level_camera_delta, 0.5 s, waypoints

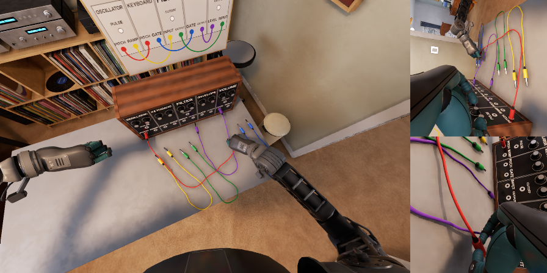R 156 629 230, 18 80 58, -96 0 29, 2, tips 18 34 107, 18 58 108, 7 43 65, -10 41 57. L -346 438 137, 4 75 66, -100 1 6, 14, tips 17 -27 107, 17 -67 108, 6 -43 75, -10 -40 66. Base. Head -5 68. Camera 1516, 0 93 37, 100 0 0

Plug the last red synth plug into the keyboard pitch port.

R435444500498475500498t500506497i501494497m500500499r500501499 L500500500500500500501t500500500i500500501m499500499r500500500 B500500500
